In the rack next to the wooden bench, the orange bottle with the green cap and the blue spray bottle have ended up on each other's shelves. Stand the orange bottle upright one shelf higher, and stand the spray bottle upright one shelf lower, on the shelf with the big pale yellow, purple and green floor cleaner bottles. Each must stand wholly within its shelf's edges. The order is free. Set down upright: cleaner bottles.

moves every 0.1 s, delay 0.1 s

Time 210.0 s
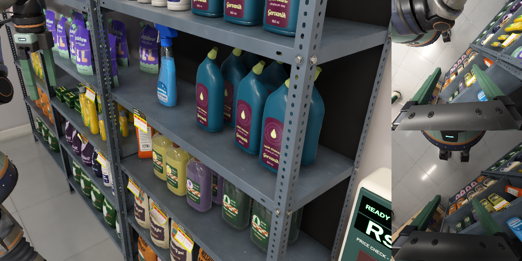C528 R405582451500600500513500599080e360540398 L380568512501600499513501599080e329543547

hold
R501500498 L504508500498497499500e504505508
R504500494 L510519500496492498500e510513520
R508500488 L518533500493485497500e509518524
R511501482 L525545499491478496500
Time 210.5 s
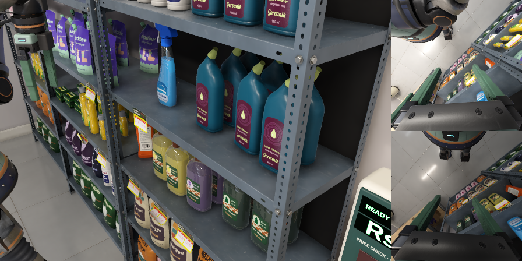C528 R406582450500600500513500599080e360540398 L383573512503600495505504600080e331545551

R512501478 L528551498491473495500
R513500477 L529552497491470494497
R512500480 L530554498490467495500
R508500487 L529553500488467496500e495511509
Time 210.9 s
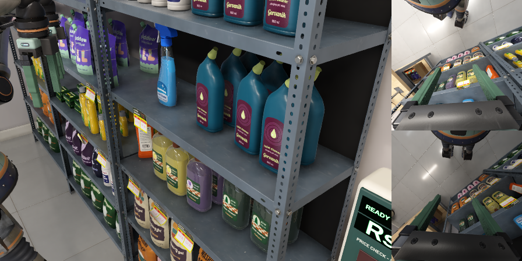C528 R412582440500600500513500599080e362541392 L396596510514598485465519592080e332553559

R504500493 L527553502487467496500
R501500497 L525553503485467497500
L524554505483468498500e500510508
L523554507481470500500e503508507
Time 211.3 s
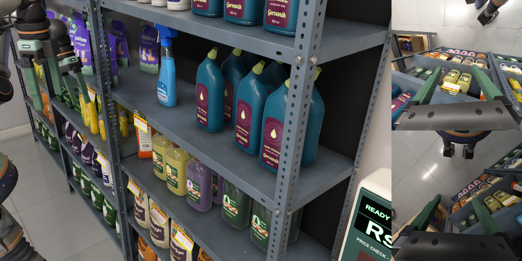C528 R413582437500600500513500599080e363541390 L408619511527593475428537559077e331558563

L521555510479471500500e506507506
L518555512479471499497e509507506
L516554514479471498500e514506505
L515553515479470496496e523504503
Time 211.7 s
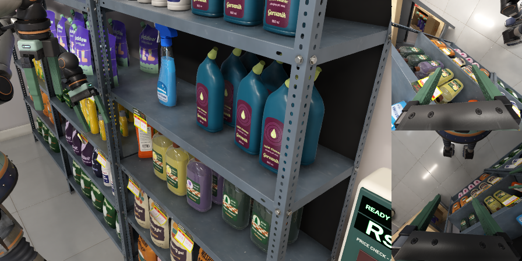C528 R413582438500600500513500599080e363541390 L416644514541583461413548510074e334562566

L514546515480470494500
L511535512482473493500e541501498
L509530513485473492500e537515505
L508528515485469492500
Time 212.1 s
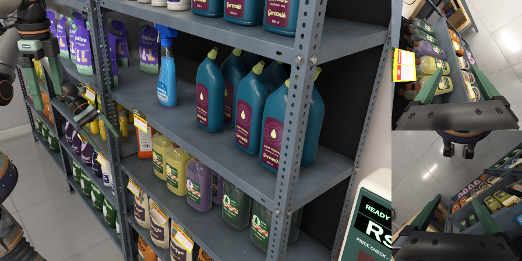C528 R413582438500600500513500599080e363541390 L422662519564566460423549459073e347564567

L506525517485467493500
L503521518484467494500
L501519518483466495497
L500515518481466495500
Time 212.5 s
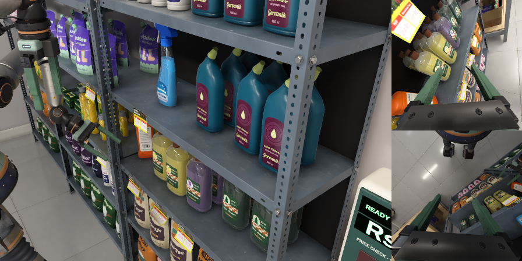C528 R413582438500600500513500599080e363541390 L424673525584552482458539418072e354582574

L499511518479467494500
L499508518477468493500
L500504517475469491500
L501501517473470488500
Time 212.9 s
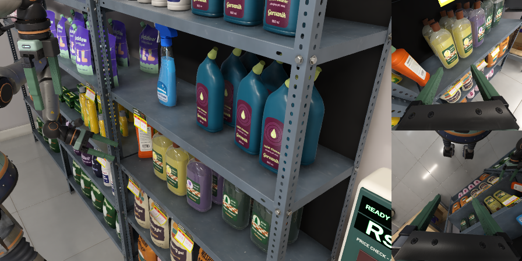C528 R413582438500600500513500599080e363541390 L423678533590543509506509401070e352602578

L503498518471471485500
L504496518470472483500
L505494516470474481500
L506492515470476479500
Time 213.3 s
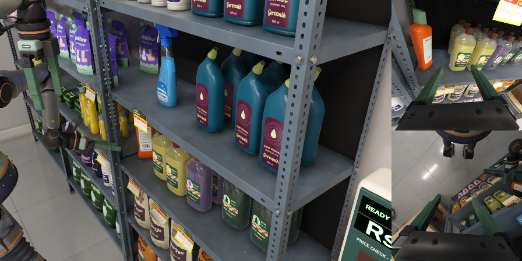C528 R413582438500600500513500599080e363541390 L425677540589532531543461419070e351615577

L507491515470477477497
L508491515470478476500
L508490516470479473500
L509489516471480472500
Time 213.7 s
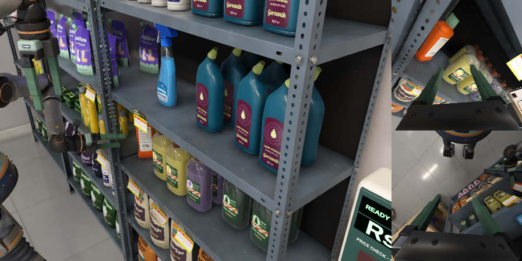C528 R413582438500600500513500599080e363541390 L428673547584521550542417464067e350625575

L509490515473481471500
L509489515473481469500
L509489515473482468500
L508490515474483468500
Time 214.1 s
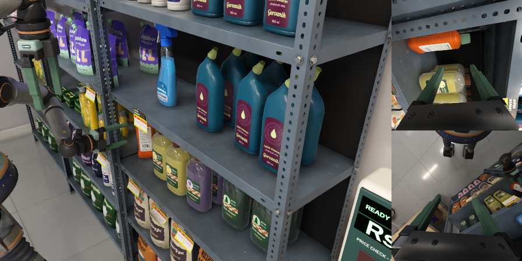C528 R413582438500600500513500599080e363541390 L432669554574510567504401510067e349636571

L508491516475484466500
L507492516477484465500
L506493516478485464500
L505494516479486463500
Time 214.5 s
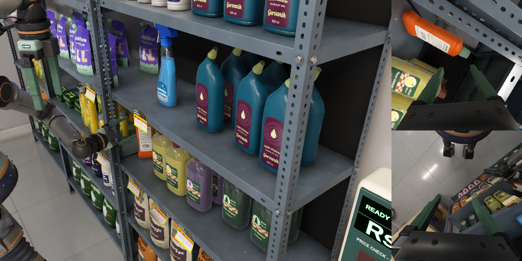C528 R413582438500600500513500599080e363541390 L435665561558503581450422539067e349648564

L504494516480486463497
L503496515481487462500e502526472
L503497514484488464500
L501499511489491471500
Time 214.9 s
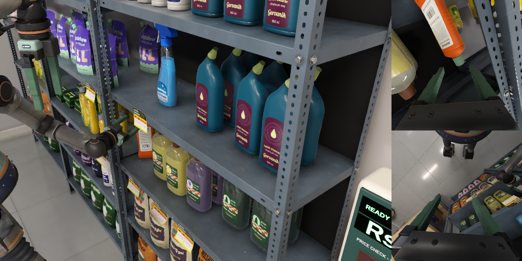C528 R413582438500600500513500599080e363541390 L436663568541501591412474540064e351658553

L501499507493495480500
L500500503497498491500
L500500501
L500500500500500500500
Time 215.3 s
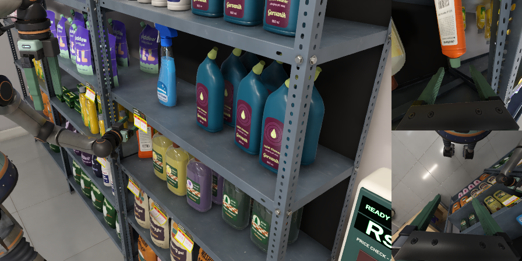C528 R413582438500600500513500599080e363541390 L437663571534500594406500534064e352663548

hold
L502499503
L506498512500502500500
L509497521500503500500
L512497528500503500500
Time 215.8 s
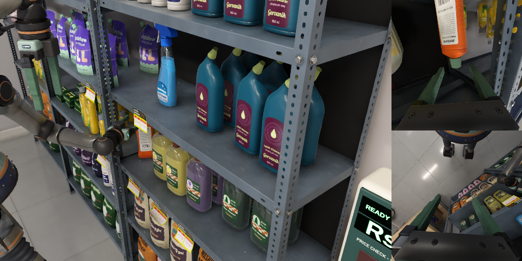C528 R413582438500600500513500599080e363541390 L438662575536500593407500536064e352662549

L514497531500502500500
L514498532e504488513
L512499528500501500494
L510499523
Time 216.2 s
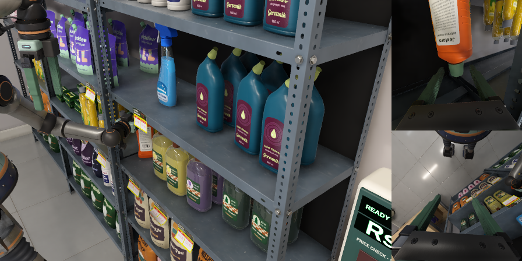C528 R413582438500600500513500599080e363541390 L444661588538500593407500538064e353657554

L507500516500500500471
L503500508
L501500503
hold
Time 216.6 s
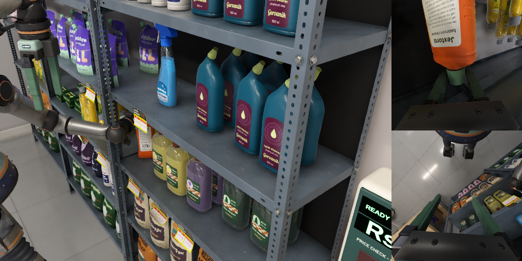C528 R413582438500600500513500599080e363541390 L446661594538500592408500538036e354655556

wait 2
L500499500500500500495
L500497500
L500493500
L500490500
L500490499500500500500
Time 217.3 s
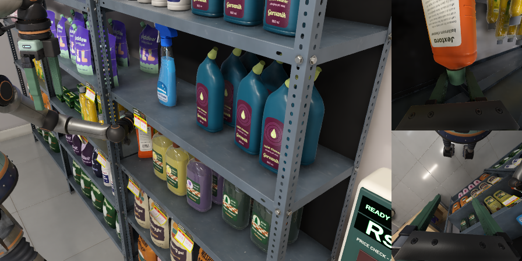C528 R414582438500600500513500599080e363541390 L447661594538500592408500538035e354655556

L500492499
hold
hold
hold
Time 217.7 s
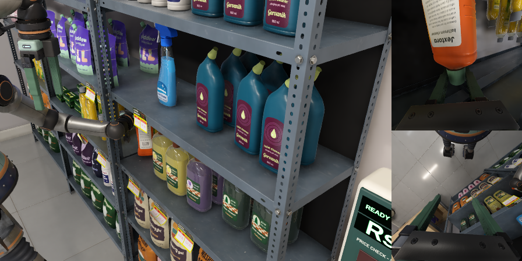C528 R414582438500600500513500599080e363541390 L447658594538500592408500538035e354655556

L494498489500501500500
L489498477500503500500
L483498464500505500500e486503500
L479496457500505500500e485504499
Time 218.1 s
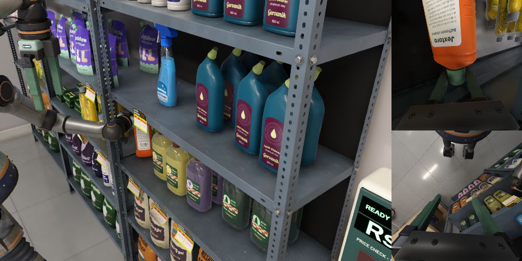C528 R414582438500600500513500599080e363541390 L444658589540500592408500540035e352655556

L477496452500505500500e486506496
L477496451500505500500e487508493
L476496450500506500500e487511490
L477495452500506500500e483518480
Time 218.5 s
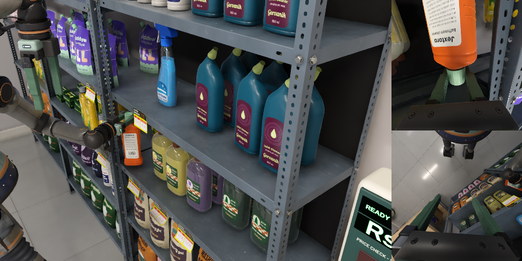C528 R414582438500600500513500599080e363541390 L435656569548501588412499548035e346658555

L478489453500506499500e480523471
L479481454500506499500e482523466
L482468463500499499500e495526455
L485458473500492500500e510529439
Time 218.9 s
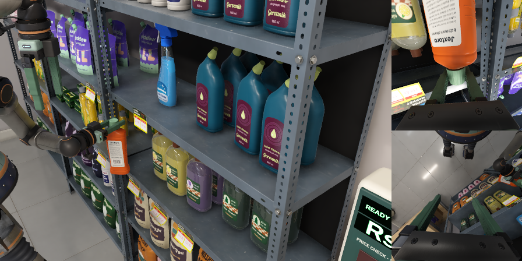C528 R413582438500600500513500599080e363541390 L425652549555500583417500555035e338666544

L490450484500489499500e524524433
L494446491501488499500e536514438
L496445496501488499500e544503444
L497445498501489500500e551493455
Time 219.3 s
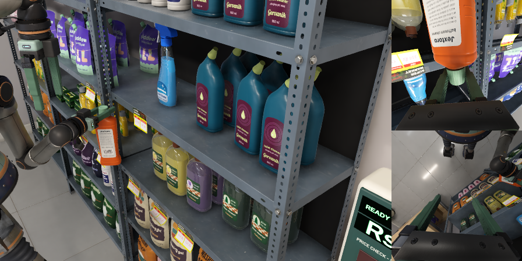C528 R413582438500600500513500599080e363541390 L420632541542501591409500542035e347676517

L498445499500492500500e555486470
L499444501e554480480
L501444502501502499500e550476485
L503444502501506499500e548473488
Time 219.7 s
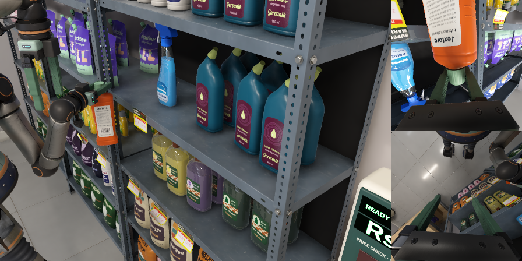C528 R414582438500600500513500599080e363541390 L419608540531501595405500531035e370670502

L504445504501507500500e547466488
L506445506501508500500e546459489
L510448512501509500500e542457495
L516453519501510500500e536458502
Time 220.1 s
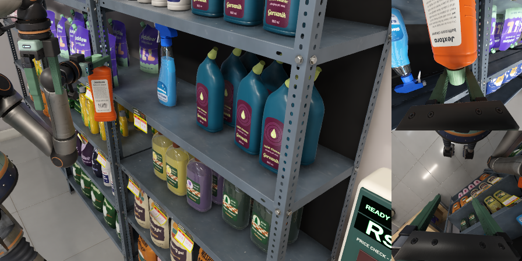C528 R414582438500600500513500599080e363541390 L421585542540501591409500540035e391655496

L524466528501510500500e525469511
L531481535500510499500e514484518
L534494539500509499500
L535502539501508500500
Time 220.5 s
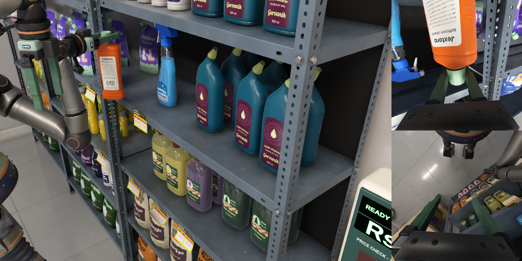C528 R413582438500600500513500599080e363541390 L431570554553500585415500553035e402641500

L533505536501508500500
L528506531500507500500
L521505524
L515504516
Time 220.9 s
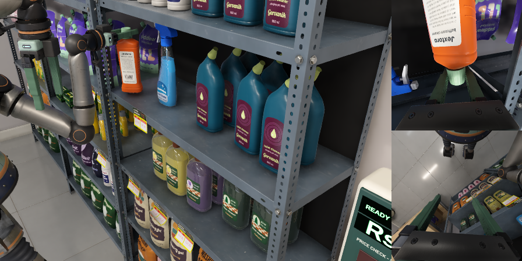C528 R414582438500600500513500599080e363541390 L445572570563500578422500563035e402642509

L507505508
L502507502
L500507499
L500506499
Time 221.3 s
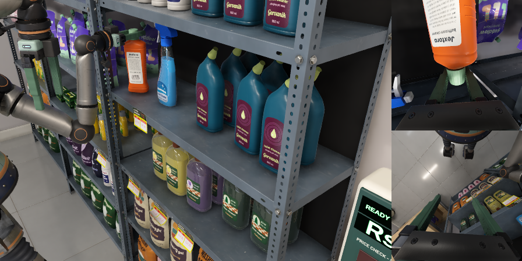C528 R414582438500600500513500599080e363541390 L449575575563500577423500563035e401643511

L499504499
L500504500
hold
hold
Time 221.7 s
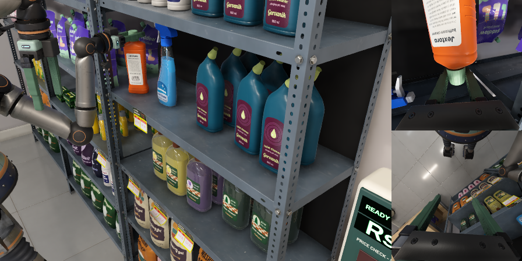C528 R413582438500600500513500599080e363541390 L449576574563499577423500563035e400645511

L501503500499500501512
L501502501499500501525
L500501501
L500501500
hold
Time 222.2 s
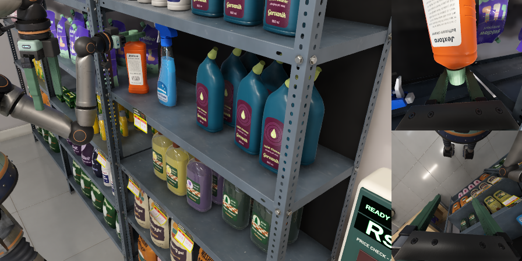C528 R413582438500600500513500599080e363541390 L449576575563500577423500563037e401644511

hold
hold
hold
hold
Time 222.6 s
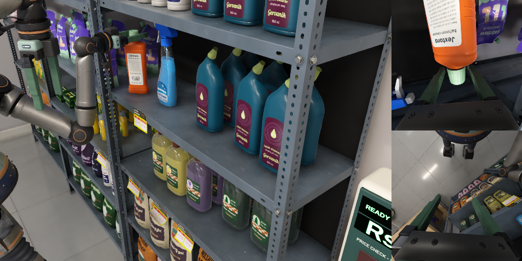C528 R413582438500600500513500599080e363541390 L449576574563500577423500563060e401644511

L492500491
L484500480500499500500
L477500467500498500500
L477501458500498500513
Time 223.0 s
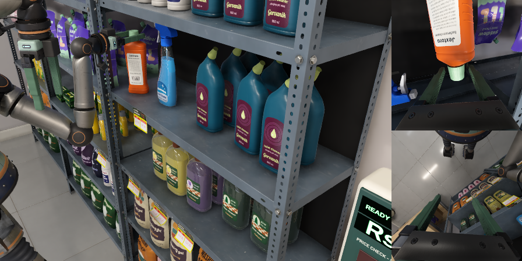C528 R413582438500600500513500599080e363541390 L446576570563500578422500563060e400645508

L491503453500503500500e494506477
L508505450500508500515e493507478
L521511451500510500500e489510478
L529517455500510501500e485514482
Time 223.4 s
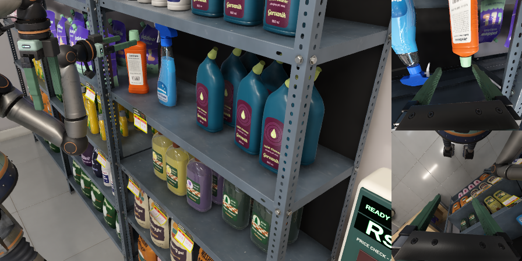C528 R413582438500600500513500599080e363541390 L442577550566500575425500566080e398648498

L533523463500510500500
L532527470500509500500
L527525476500507500500
L519517483500505500500e491510505
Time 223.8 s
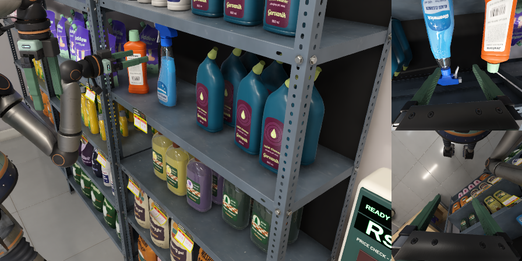C528 R413582438500600500513500599080e363541390 L455586533576500565435500576080e390655492

L510510492e497505508
L503503498e499502505
hold
L500500500
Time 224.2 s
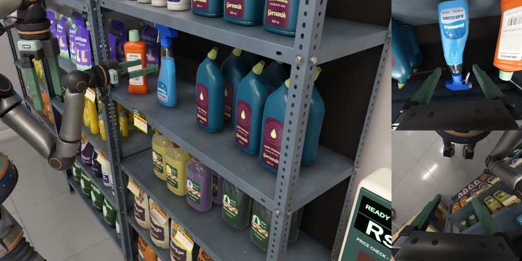C528 R413582438500600500513500599080e363541390 L460591529579500561439500579080e387658494

L502500501
L509499505
L518499510
L525499515
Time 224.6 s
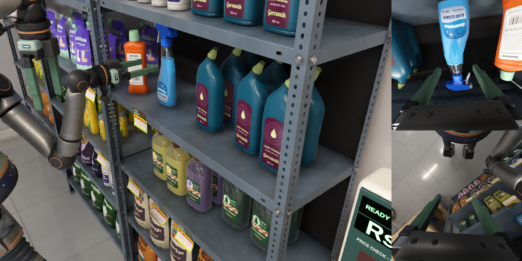C528 R413582438500600500513500599080e363541390 L462591530579500561439500579080e388658494

L529498518
L529499520
L527500520500500500495
L522500517
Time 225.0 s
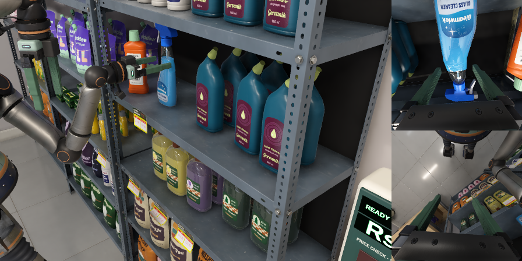C528 R413582438500600500513500599080e363541390 L474590537579500561439500579080e393654499

L516500513500500500495
L509499507
L503500503500501500495
hold
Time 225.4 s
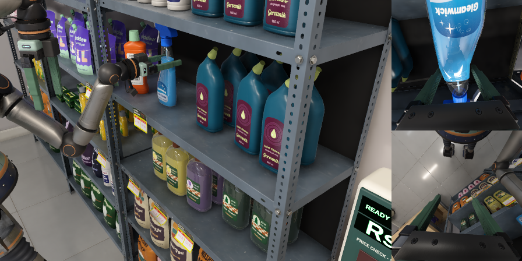C528 R413582438500600500513500599080e363541390 L481590542579500561439500579072e396651502

L500500500500500500495
hold
L500500500500500500495
hold
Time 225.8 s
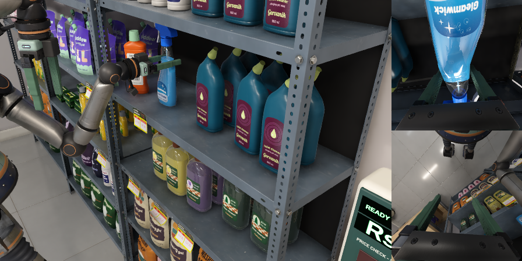C528 R413582438500600500513500599080e363541390 L481590543579500561439500579062e396651503

L500500500500500500495
L500498500
L500495500500500500495
L499493500500500500505
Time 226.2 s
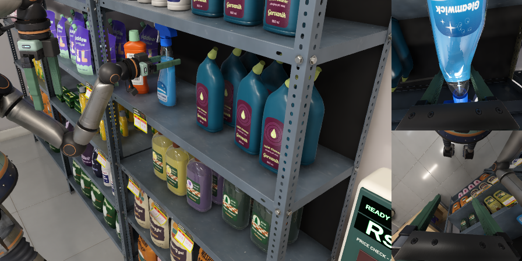C528 R413582438500600500513500599080e363541390 L481590543579500561439500579056e396651502

L499491500
L499492499500500499505
hold
L500498500501500500500
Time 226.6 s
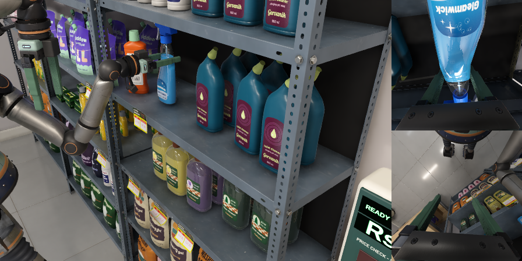C528 R413582438500600500513500599080e363541390 L481588543579500561439500579055e397649502

L499498500
hold
L498499498
L491498492
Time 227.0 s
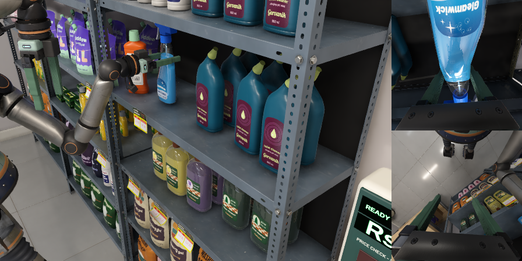C528 R414582438500600500513500599080e363541390 L481588543579500561439500579055e397649502

L481497484
L471497475500499500500
L464497469
L460496466500499500500
